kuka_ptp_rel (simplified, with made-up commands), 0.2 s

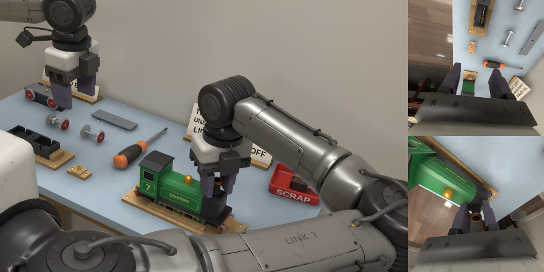R joints 85 43 -84 114 87 -94 -158, 474 -173 951, 1 0 -100, 75 -66 1, 27. L joints 96 39 -85 112 98 -96 -17, 472 148 1031, 0 0 -100, 100 1 0, 58. Torso joints 430. Base. Camera -183 -438 1499, 77 35 -53, 47 -88 10

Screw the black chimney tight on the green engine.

R: PTP_REL {A1 0.00, A2 0.00, A3 0.01, A4 0.00, A5 -0.01, A6 -0.01, A7 0.13}
R: GRIP(0.4)
